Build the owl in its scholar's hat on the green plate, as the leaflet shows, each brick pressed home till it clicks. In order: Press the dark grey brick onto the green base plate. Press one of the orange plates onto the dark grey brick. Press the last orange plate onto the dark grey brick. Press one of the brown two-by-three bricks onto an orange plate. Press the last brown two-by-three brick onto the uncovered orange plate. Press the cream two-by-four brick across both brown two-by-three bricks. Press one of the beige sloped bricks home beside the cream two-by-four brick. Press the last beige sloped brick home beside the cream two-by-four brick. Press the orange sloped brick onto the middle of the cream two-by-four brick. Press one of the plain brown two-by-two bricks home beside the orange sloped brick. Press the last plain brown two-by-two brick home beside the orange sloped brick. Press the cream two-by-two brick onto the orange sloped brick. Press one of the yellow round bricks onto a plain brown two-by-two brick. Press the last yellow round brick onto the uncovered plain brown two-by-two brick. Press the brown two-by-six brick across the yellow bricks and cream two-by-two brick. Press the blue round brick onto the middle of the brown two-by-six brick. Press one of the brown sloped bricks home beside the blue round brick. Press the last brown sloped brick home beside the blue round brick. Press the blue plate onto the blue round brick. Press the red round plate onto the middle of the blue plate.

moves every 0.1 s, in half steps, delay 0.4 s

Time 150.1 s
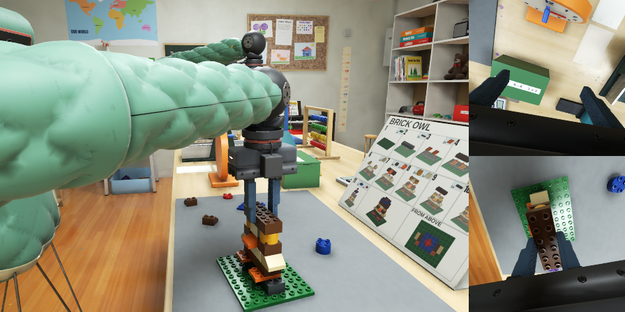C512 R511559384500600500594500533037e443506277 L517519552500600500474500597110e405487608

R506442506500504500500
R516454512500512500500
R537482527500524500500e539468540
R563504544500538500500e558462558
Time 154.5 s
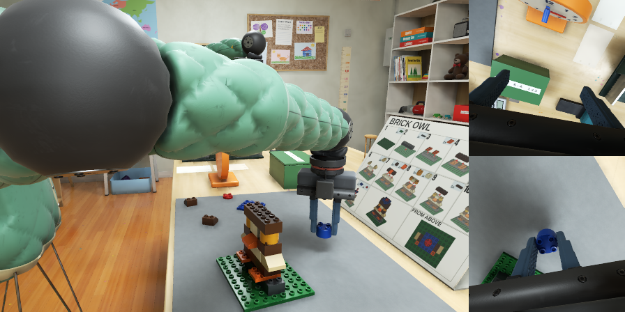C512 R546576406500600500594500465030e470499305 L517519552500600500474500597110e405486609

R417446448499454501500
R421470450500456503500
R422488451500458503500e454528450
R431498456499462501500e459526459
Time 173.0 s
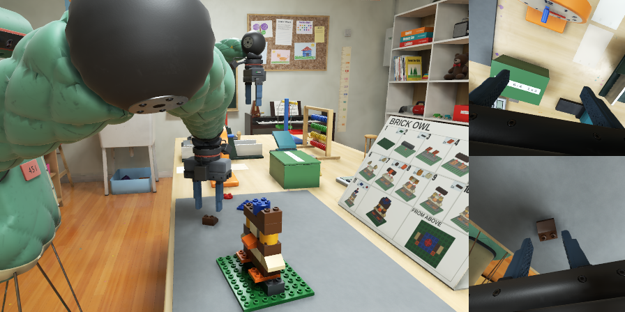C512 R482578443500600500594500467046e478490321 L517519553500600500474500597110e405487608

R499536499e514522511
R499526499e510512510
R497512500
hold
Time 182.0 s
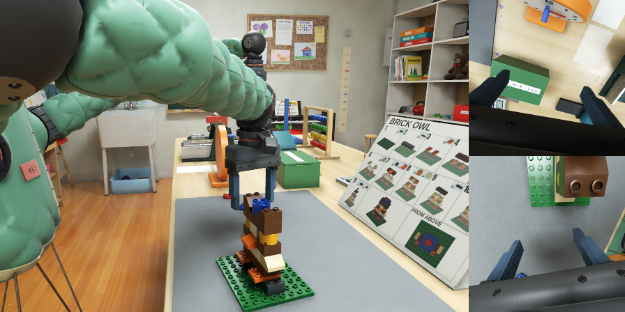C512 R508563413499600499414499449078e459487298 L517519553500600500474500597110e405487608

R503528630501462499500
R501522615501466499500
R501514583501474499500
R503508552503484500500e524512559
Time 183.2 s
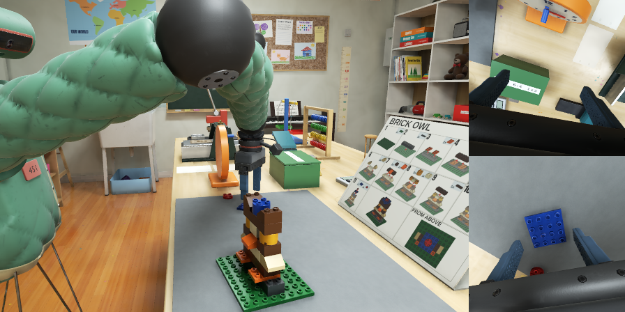C512 R510578469500600500456500410078e488485350 L517519553500600500474500597110e405486608

hold
hold
hold
R499510499
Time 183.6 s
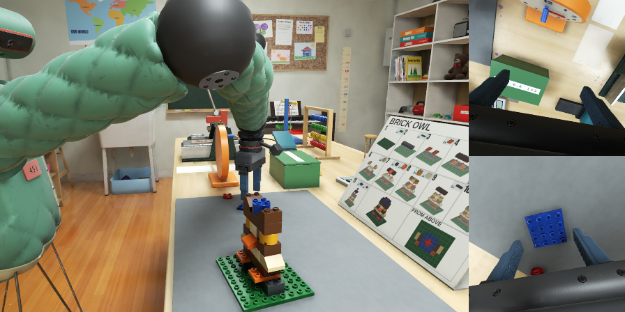C512 R510578469500600500456500410078e488485350 L517519553500600500474500597110e405487609

R499524499
R499534499
R500538497
R500528497
R497518497
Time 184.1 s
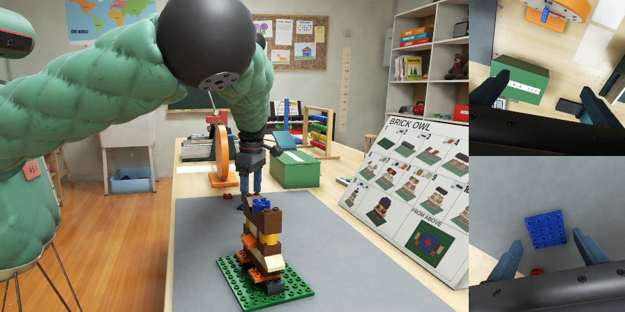C512 R511580469500600500456500410078e488486350 L517519553500600500474500597110e405487609

hold
hold
hold
R500498497500500500460
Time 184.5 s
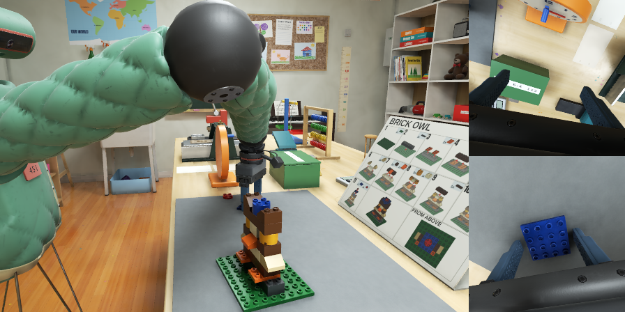C512 R511587469500600500456500410078e490489351 L517519553500600500474500597110e405487608

R500498497500500500460
R499498499500500500460
R499496499500500500490
R499484499500500500490
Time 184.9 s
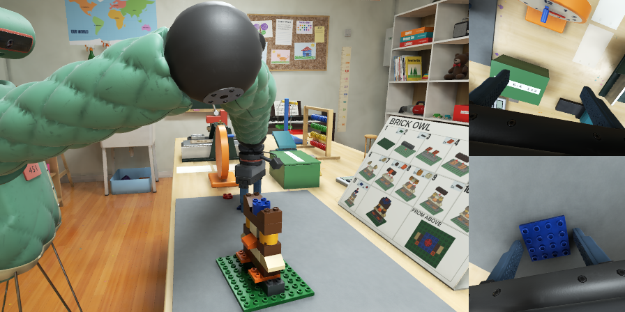C512 R511587469500600500456500410078e490490351 L517519553500600500474500597110e405487608

R499460499500500500490
R498440490500502500500
R498430479500504500500e485476481
R498426456500510500500e478474462
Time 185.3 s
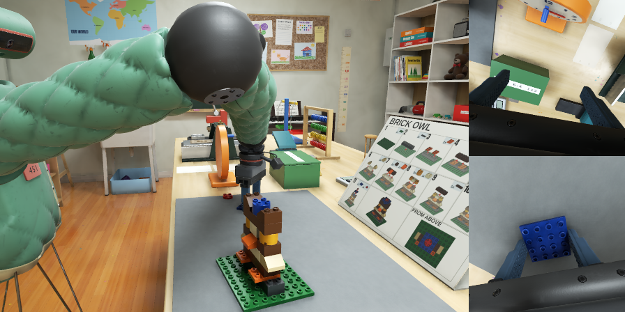C512 R511587469500600499456499410063e490490351 L517519553500600500474500597110e405487608

R498422429500518500500e467476436
R501420404501524501500e458480413
R499424391501528501500
R500426387500530500500
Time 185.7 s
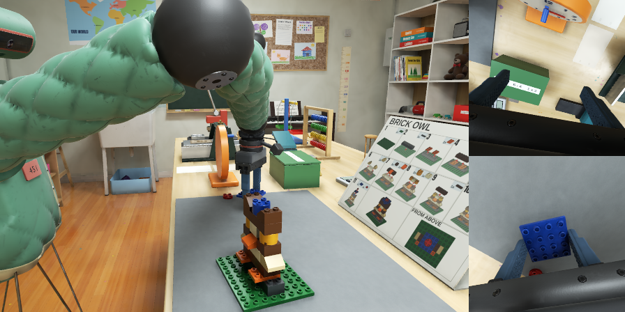C512 R511577467500600499454499411063e488485348 L517519553500600500474500597110e405487608

R499430385499530499500
R499438388497530500500e444500414
R497444384499530501500e443508415
R497454384499530501500e443516418
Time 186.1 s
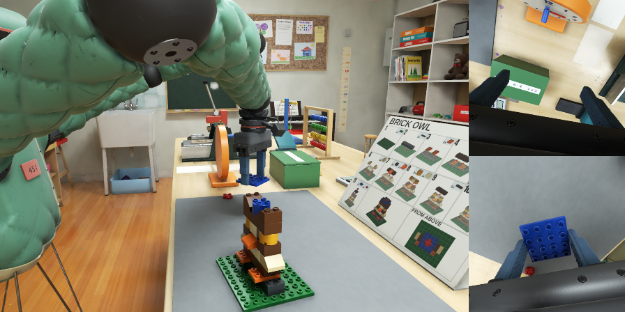C512 R511561450500600501441500419063e478479330 L517519553500600500474500597110e405486608

R500468384499530501500e446524421
R499482385499530501500e447532425
R499490385499530499500e446540426
R499498388499528499500e447546431
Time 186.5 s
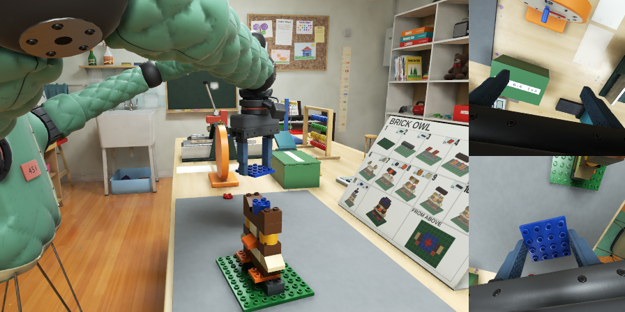C512 R511549426500600500425500434063e464479308 L517519553500600500474500597110e405487608

R498504398499526501500e453544442
R498506418499522501500e465534458
R499506446497514500500
R498504473499508499500
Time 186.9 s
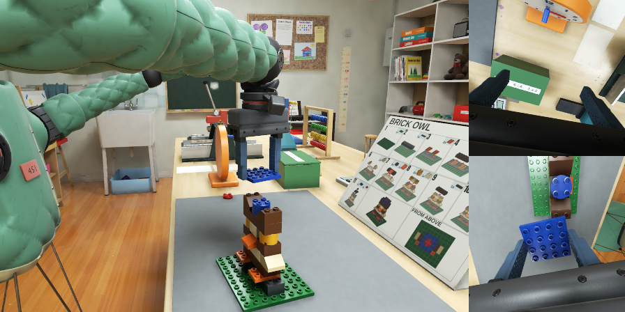C512 R511544402500600501413500452063e450486290 L517519553500600500474500597110e405487608

hold
R499502499
R499504501
R497504500
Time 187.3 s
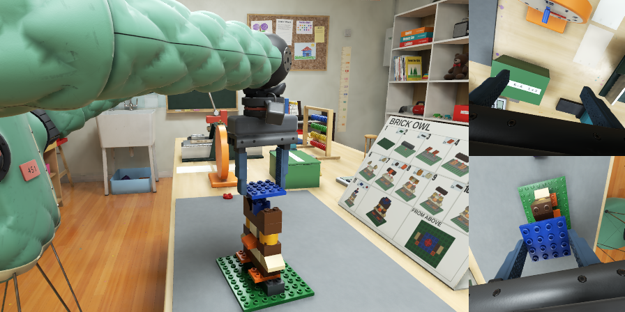C512 R511546384500600500406500466063e441494279 L517519552500600500474500597110e405487608

hold
hold
R497496503
hold
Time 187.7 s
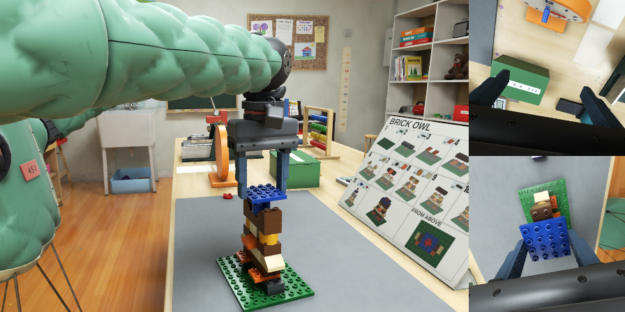C512 R511547383500600500406500467063e440495278 L517519553500600500474500597110e405487608

hold
hold
R497496503
R496496504
hold
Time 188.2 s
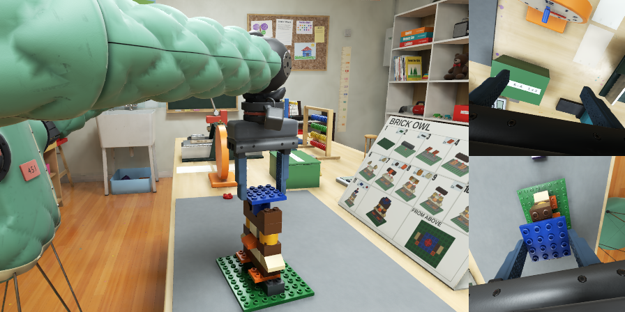C512 R511548383500600500406500467063e440496278 L517519553500600500474500597110e405487608

hold
hold
hold
hold
hold
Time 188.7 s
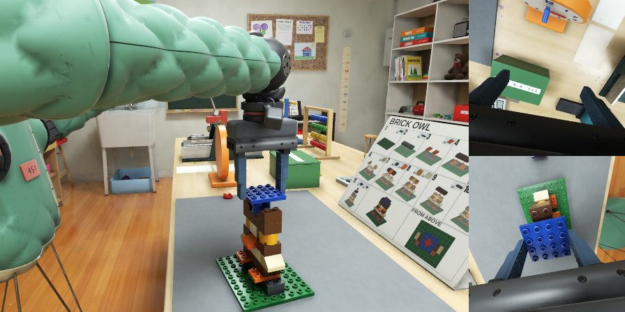C512 R510548383500600500406500467063e440495278 L517519552500600500474500597110e405487608

R497502500
R497508500
R497510500
R497508500
R499508501
R499508501
R499512501
R499516501
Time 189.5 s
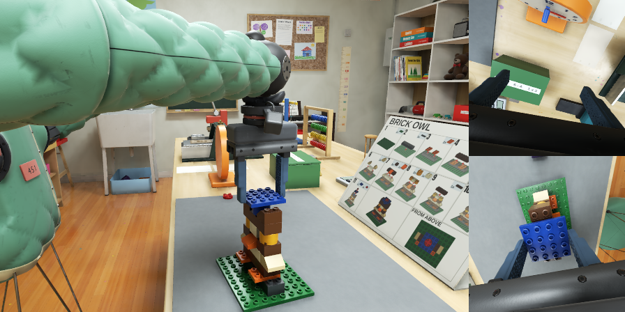C512 R510549383500600500406500467063e440496278 L517519552500600500474500597110e405487608

R497516500
Re513510507
R499508501e516514507
R499500501e516514507
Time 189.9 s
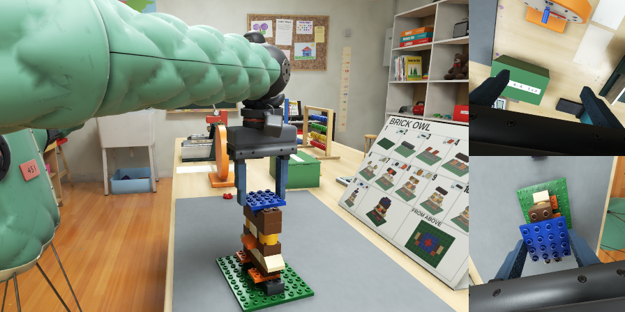C512 R510550383500600500406500467063e440497278 L517519553500600500474500597110e405487608

R497498500e511510505
hold
R496498502
hold
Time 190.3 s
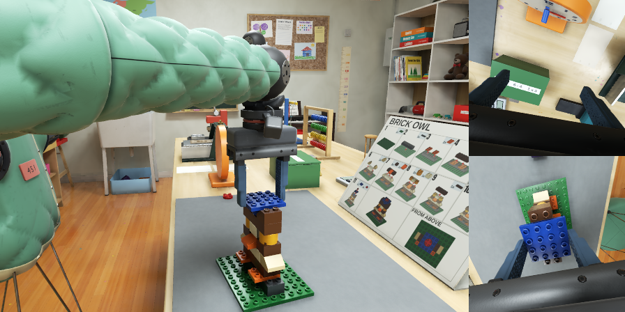C512 R510551383500600500406500467063e441498277 L517519553500600500474500597110e405487608

R496498502500500500510
hold
hold
hold
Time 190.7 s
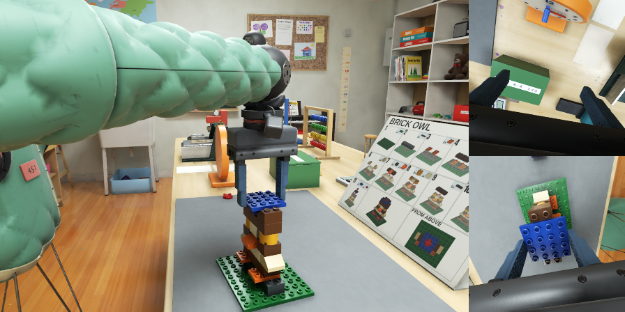C512 R511551383500600500406500467063e441500277 L517519553500600500474500597110e405487608

R499494501
R499472501
R497452503
R496454516500498500500
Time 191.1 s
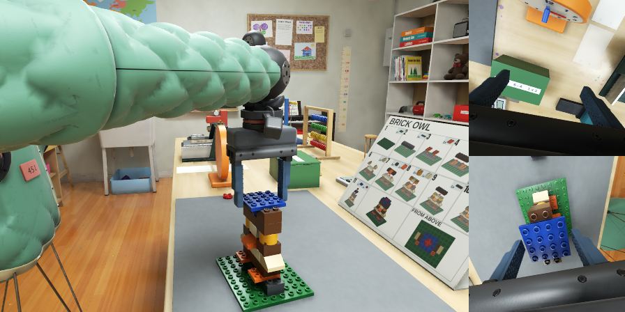C512 R510551383500600500406500467073e441500277 L517519552500600500474500597110e405487608

R492470534500494500500
R487488563499488501500e541462544
R484500590499484499500e555456561
R481512612499480499500e568454576
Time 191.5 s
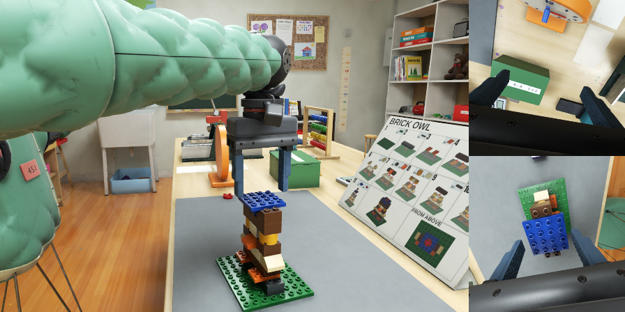C512 R510545384500600500406500467073e441498277 L517519552500600500474500597110e405487608

R477522622500478500500e574458587
R476530626501478501500e577464593
R476538626503478500500e577470601
R477544625501478499500
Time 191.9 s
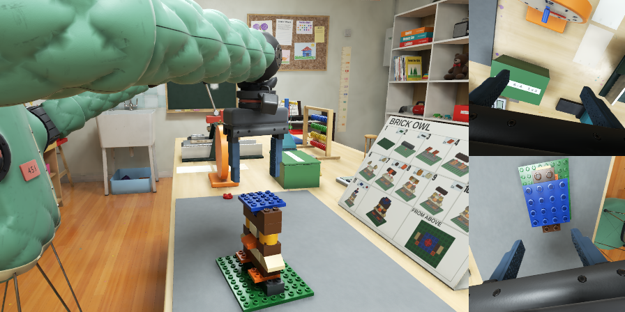C512 R509543395500600500408500460073e447492285 L517519553500600500474500597110e405487608

R477550625500478500500
R479554626500478500500
R479554624501478499500e572502621
R477554625503478500500e568506626
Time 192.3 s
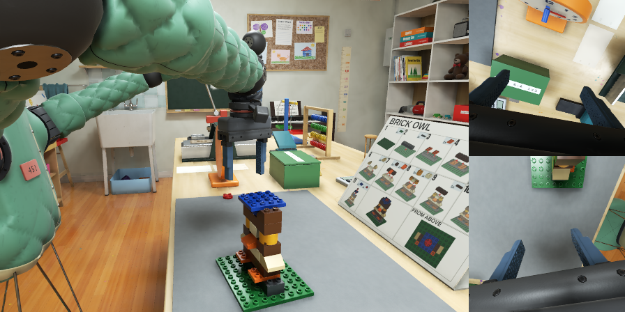C512 R504551424500600500417500444073e461483302 L517519553500600500474500597110e405487608

R477550622503478500500e562512626
R479550624501478499500e560520632
R479548624501478499500e553524633
R480542616503478500500e544528625
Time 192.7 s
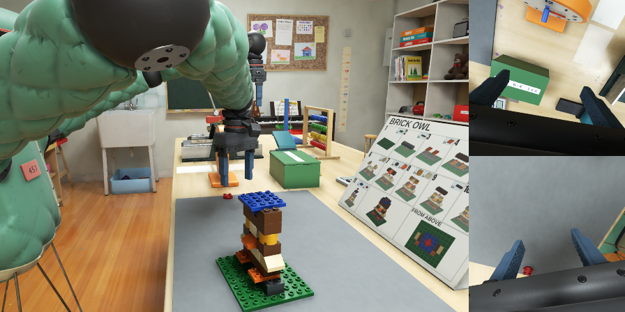C512 R500563450500600499427499432073e477481326 L517519553500600500474500597110e405487608

R483532599503480500500e532524608
R488520574501486499500e523522583
R493510543501492499500
R496502518
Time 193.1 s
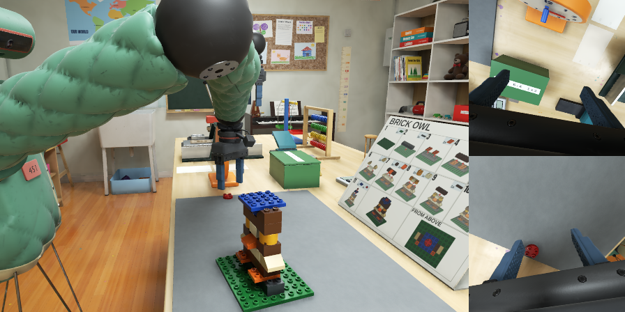C512 R495573476500600499439499421073e488482352 L517519553500600500474500597110e405487608

hold
hold
R499498499
hold
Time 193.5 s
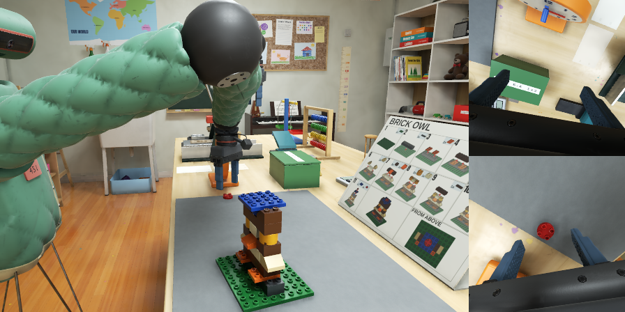C512 R493578490500600499446499416073e492485369 L517519553500600500474500597110e405486608

hold
R500498494
hold
hold
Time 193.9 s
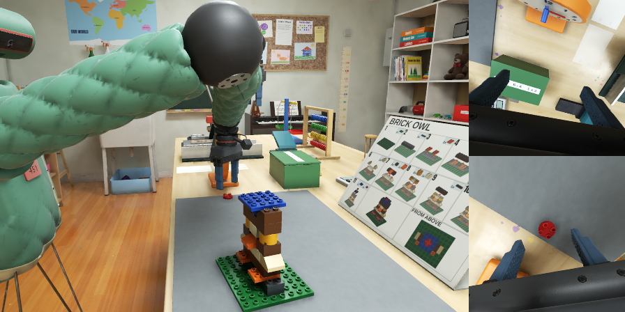C512 R493578491500600500446500416073e492485370 L517519553500600500474500597110e405486608

hold
hold
R500508497500500500473
R500522497
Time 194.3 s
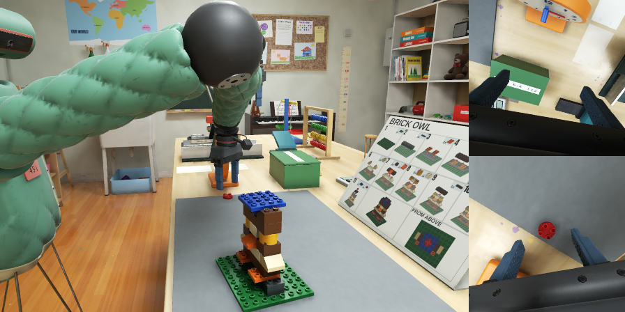C512 R493578490500600500446500416073e492485369 L517519553500600500474500597110e405487608

R499532499
R499534499
R499524499
R497512497
R497504497
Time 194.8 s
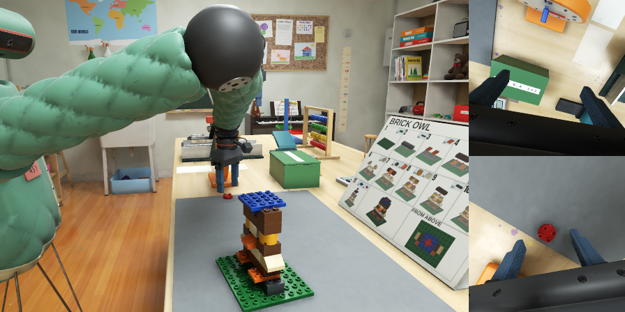C512 R493581490500600500446500416058e493486370 L517519553500600500474500597110e405487608

hold
hold
hold
R499498499500500500460
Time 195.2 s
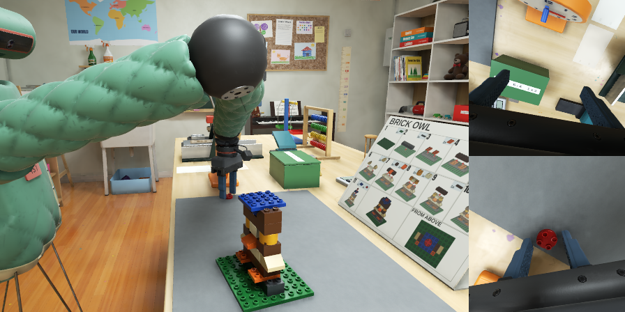C512 R493586490500600500446500416046e494489371 L517519553500600500474500597110e405486608

R499498499500500500460
R499496499500500500460
R499496499500500500469
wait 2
R499488499
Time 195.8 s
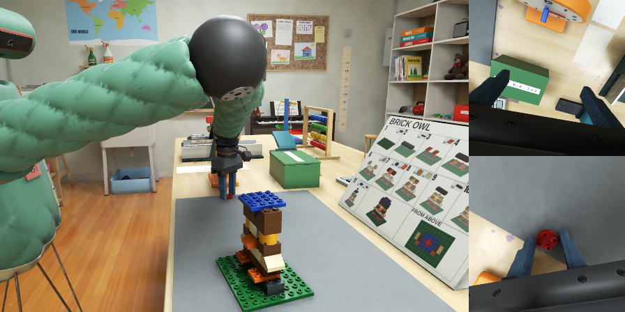C512 R493586490500600500446500416032e494489371 L517519553500600500474500597110e405487608

R499470499
R500454489
R501446476
R506444450e486482454
R511442422500498500500e480482426
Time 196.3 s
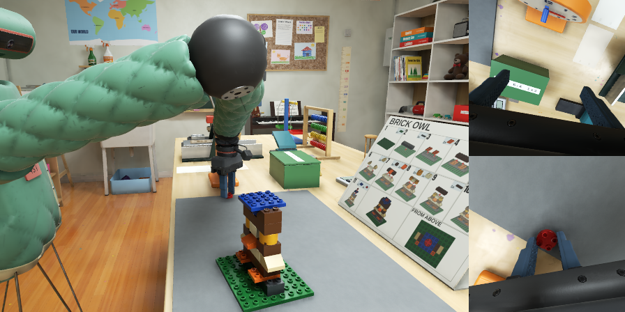C512 R493585490500600499446499416031e494489371 L517519553500600500474500597110e405487608

R516438396500496500500e474490400
R518438382500496500500e468498386
R518438376500496500500e460500382
R518438374499496501500e456504384
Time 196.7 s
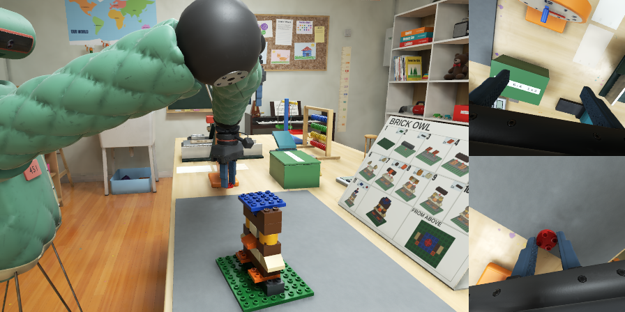C512 R494574483500600500446500416031e491484364 L517519553500600500474500597110e405486608

R518438374499496501500e451508387
R520442372499496501500e446512388
R518446374499496501500
R520448375497496500500
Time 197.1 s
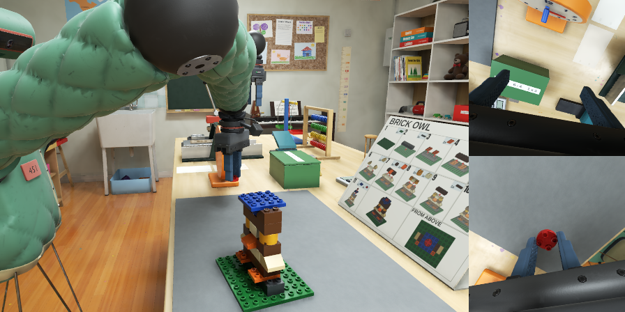C512 R498562459500600501449501414031e483481339 L517519553500600500474500597110e405487608

R520452372499496499500
R520460375499496499500e441530414
R520470375e442532419
R520478375499496501500e443540424
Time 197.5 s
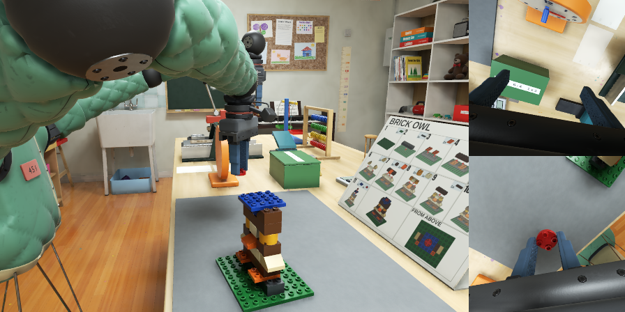C512 R502550433499600500452500412031e471483315 L517519553500600500474500597110e405487609

R518488379499496501500e446546432
R517496386499496499500e451546442
R512500409499496499500e461536457
R507502440e478524476
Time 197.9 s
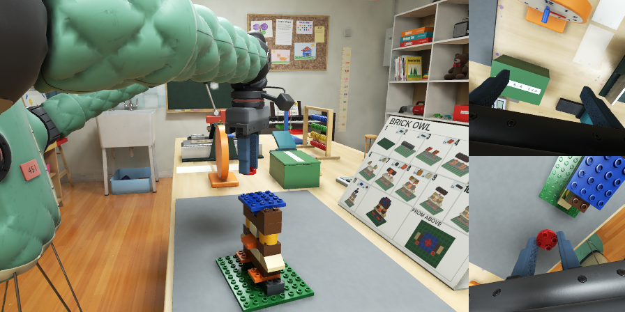C512 R507543407500600500454500411031e456490294 L517519553500600500474500597110e405487608

R505502469
R501502490
R499502499
R497504500
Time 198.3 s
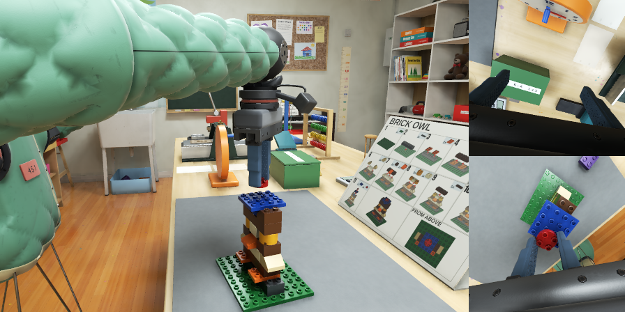C512 R510543385500600501457501410031e444499279 L517519552500600500474500597110e405487608

R497502500
R499500501
hold
hold
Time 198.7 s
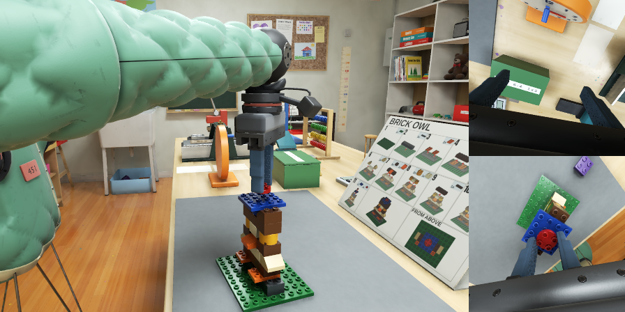C512 R511544383500600500457500410031e442501277 L517519553500600500474500597110e405487608

hold
hold
R496496502
R496496504
hold
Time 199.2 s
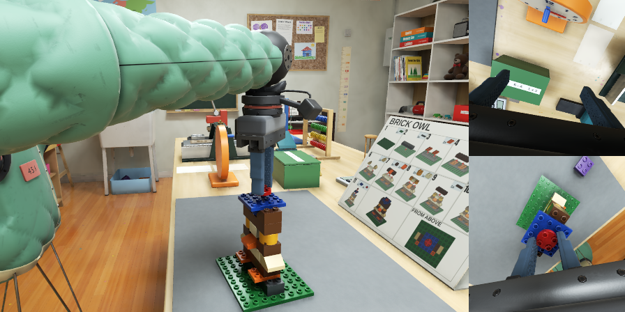C512 R511545383500600500457500410031e442502277 L517519552500600500474500597110e405487608

hold
hold
hold
hold
hold
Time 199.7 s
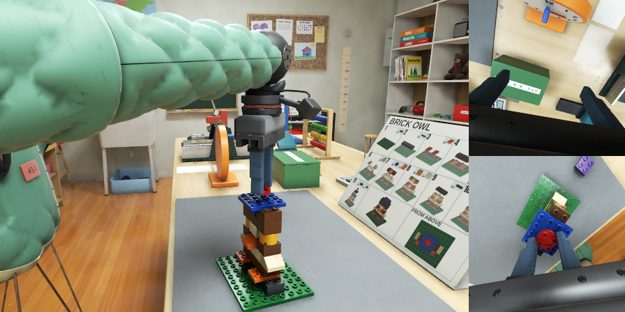C512 R511545383500600500457500410031e442502277 L517519552500600500474500597110e405487608

R496500502
R496506502
R497510503
R497510503
R497508503
R497508500
R497512500
R497516500
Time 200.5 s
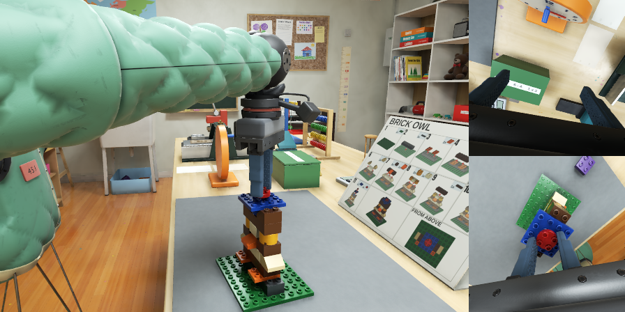C512 R510547383500600500457500410031e442502277 L517519552500600500474500597110e405487608

R497514500
R497514500
R497506500
R497498500
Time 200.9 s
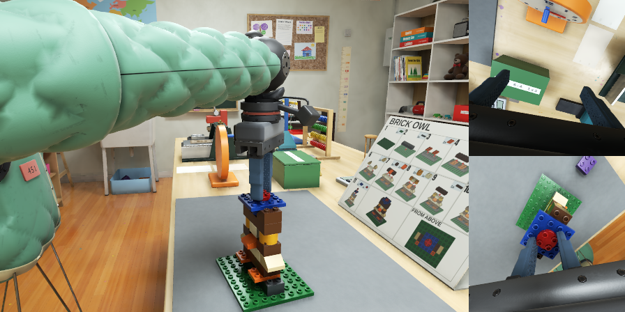C512 R510548383500600500457500410031e442503277 L517519553500600500474500597110e405487608

hold
R496496502
hold
hold
R497496500499500501530
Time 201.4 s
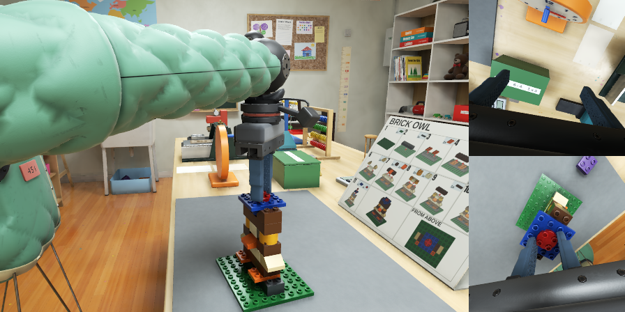C512 R510548383500600500457500410031e442503277 L517519553500600500474500597110e405487608

hold
hold
hold
R497494503
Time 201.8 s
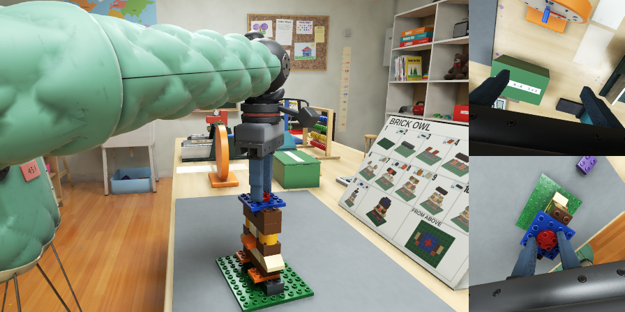C512 R510548383500600500457500410031e442503277 L517519552500600500474500597110e405487608

R497478503
R496460499
R494448483e494484500
R492448462
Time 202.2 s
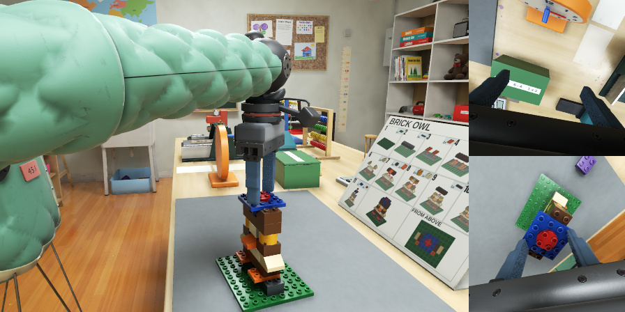C512 R510548383499600500457500410061e443503277 L517519552500600500474500597110e405487608

R486450425
R479456394
R476462375
R476466377
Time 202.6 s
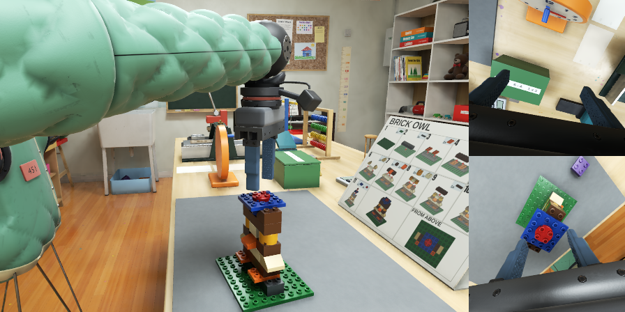C512 R510540381500600500457500410061e441501277 L517519553500600500474500597110e405487608

R479476409
R487484444
R494492478
R497494494499500499500
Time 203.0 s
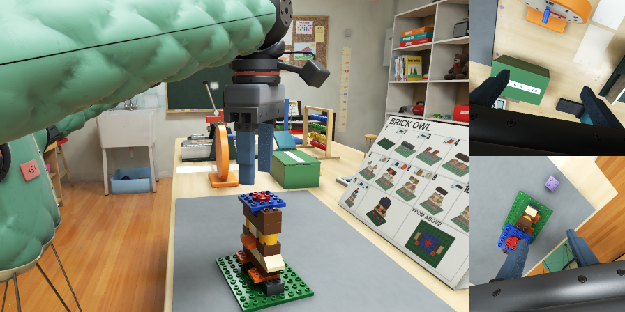C512 R507533362500600500457500410061e429510267 L517519552500600500474500597110e405487608

R497496500
hold
hold
hold
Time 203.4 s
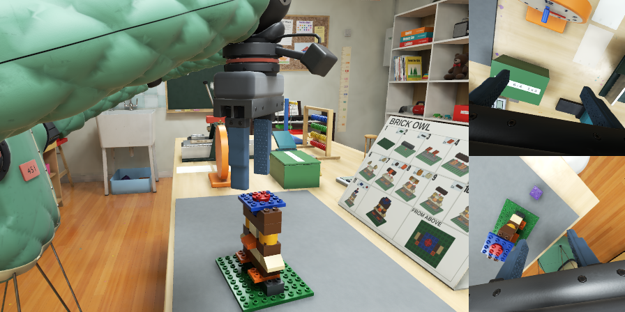C512 R504530348500600500457500410061e422516263 L517519553500600500474500597110e405487609

hold
hold
hold
hold
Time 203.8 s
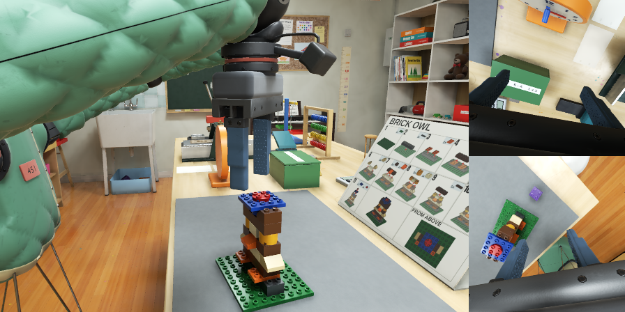C512 R504530348500600500457500410061e421517262 L517519552500600500474500597110e405487608

hold
hold
hold
hold
